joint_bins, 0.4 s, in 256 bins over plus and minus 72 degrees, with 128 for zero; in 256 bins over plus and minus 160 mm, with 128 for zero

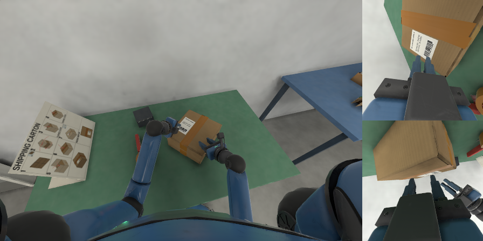R joints 4 -25 136 25 -61 152, 440 -159 171, 76 32 -57, -38 93 2, 40. L joints -21 8 115 12 -81 -103, 544 -18 187, 53 -43 -73, -59 43 -69, 13. Torso joints 680. Base. Camera 104 -7 818, 61 -4 -79, -7 -100 0

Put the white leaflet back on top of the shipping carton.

171 148 108 168 77 87 225 157 123 143 141 111 139 137 128 128 128 128
